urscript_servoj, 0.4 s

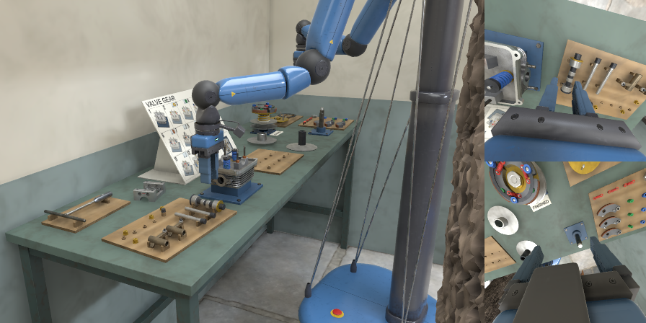R joints 20 28 81 0 -108 -20, 562 -393 265, 0 0 -100, 0 -100 0, 94. L joints 59 12 74 0 -86 -47, 299 581 100, 0 -1 -100, -21 98 -1, 30. Torso joints 845. Base. Camera -434 1403 484, 57 -76 -30, -80 -60 0
servoj([0.3536, 0.4812, 1.4058, 0.0004, -1.8873, -0.3536]) # right
rq_move(0) # right
servoj([1.0328, 0.2147, 1.2861, 0.0021, -1.5092, -0.8197]) # left
rq_move(173) # left
set_torso([0.845])
set_base([0.000, 0.000, 0.0000])

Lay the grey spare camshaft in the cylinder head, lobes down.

servoj([0.3546, 0.4810, 1.4052, 0.0004, -1.8865, -0.3545]) # right
servoj([1.0531, 0.2829, 1.0707, 0.0018, -1.3497, -0.9382]) # left
set_base([0.000, 0.000, -0.0003])
